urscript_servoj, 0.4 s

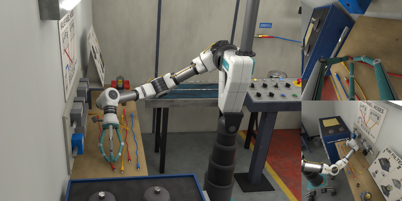R joints 54 8 -56 63 -94 69 -62, 563 235 906, -10 72 -68, 8 -68 -73, 16, tips 0 -17 199, 11 6 200, -11 7 200. Torso joints 390. Base. Camera 427 1265 1656, -2 -91 -41, -100 0 4
servoj([0.9499, 0.1407, -0.9791, 1.0977, -1.6441, 1.2020, -1.0820])
rq_move(232)
set_thumb([0.000, -0.017, 0.199])
set_index([0.011, 0.006, 0.200])
set_middle([-0.011, 0.007, 0.200])
set_torso([0.390])
set_base([0.000, 0.000, 0.0000])

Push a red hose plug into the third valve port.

servoj([0.9425, 0.1202, -0.9864, 1.0616, -1.6480, 1.1841, -1.1061])
rq_move(231)
set_middle([-0.012, 0.007, 0.200])
set_base([0.000, 0.000, -0.0002])
